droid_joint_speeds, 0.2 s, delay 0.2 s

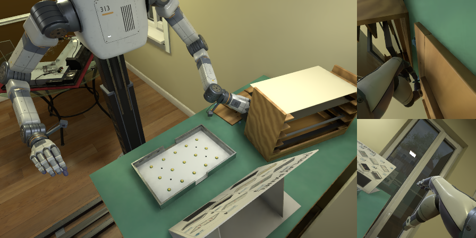R joints -42 34 20 111 10 19 28, 418 -420 171, 82 7 -57, 57 5 82, 96, tips 15 -12 123, 21 106 124, 4 106 125, -13 107 122, -28 104 102. L joints 8 35 -37 88 -35 -73 29, 504 428 20, 0 86 -51, -100 0 0, 1, tips 18 -34 106, 18 -57 108, 6 -43 68, -10 -41 61, -21 -40 55. Torso joints 880. Base. Camera 993 -363 763, -60 43 -68, 62 79 -5

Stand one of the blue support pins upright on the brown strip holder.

[0.00, 0.00, 0.00, 0.00, 0.00, 0.00, 0.00, 0.00, 0.000, 0.000, 0.000, 0.000, 0.000, 0.000, 0.000, 0.000, 0.000, 0.000, 0.000, 0.000, 0.000, 0.000, 0.000, 0.00, -0.03, -0.01, -0.05, -0.03, 0.02, 0.03, 1.00, 0.000, 0.000, 0.000, 0.000, 0.000, 0.000, 0.000, 0.000, 0.000, 0.000, 0.000, 0.000, 0.000, 0.000, 0.000, 0.000, 0.000, 0.000, 0.00]
